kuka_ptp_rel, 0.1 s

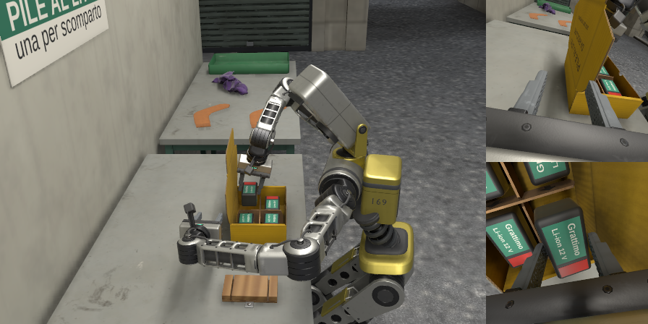R joints 127 6 -104 104 -70 80 -11, 364 23 106, 23 -10 -97, 95 22 21, 55. L joints 129 85 -135 92 -4 77 -94, 402 308 158, 12 -98 -14, -99 -12 0, 52. Torso joints 268. Base. Camera -86 1476 933, 28 -86 -43, -96 -29 -4

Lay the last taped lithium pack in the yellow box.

R: PTP_REL {A1 -1.48, A2 -0.43, A3 -1.30, A4 0.58, A5 -1.82, A6 -1.49, A7 0.70}
R: GRIP(50.5)
L: PTP_REL {A1 -0.04, A2 -0.04, A3 -0.02, A4 -0.05, A5 0.05, A6 0.02, A7 -0.05}
